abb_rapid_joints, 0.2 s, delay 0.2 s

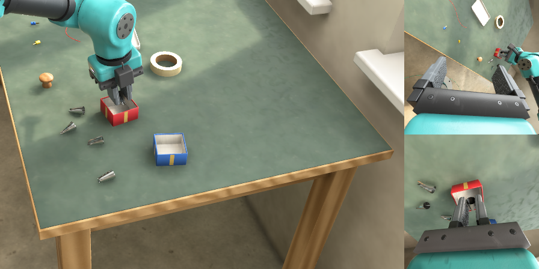R joints -21 61 67 -25 53 116, 781 -5 55, 14 3 -99, 98 17 14, 17. L joints -3 7 126 -42 13 -116, 563 307 257, 61 -15 -78, 36 -83 44, 94. Camera 486 -910 837, 36 64 -68, 91 -39 11
T_ROB_R: MoveAbsJ [-21.1,61.5,67.5,-25.2,52.7,115.5], vmax, fine, tool0;
T_ROB_R: g_MoveTo 16.9;
T_ROB_L: MoveAbsJ [-2.5,6.7,126.0,-41.6,13.1,-116.0], vmax, fine, tool0;
T_ROB_L: g_MoveTo 94.0;

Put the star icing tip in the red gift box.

T_ROB_R: MoveAbsJ [-20.4,62.9,68.7,-26.2,49.8,116.7], vmax, fine, tool0;
T_ROB_R: g_MoveTo 0.3;
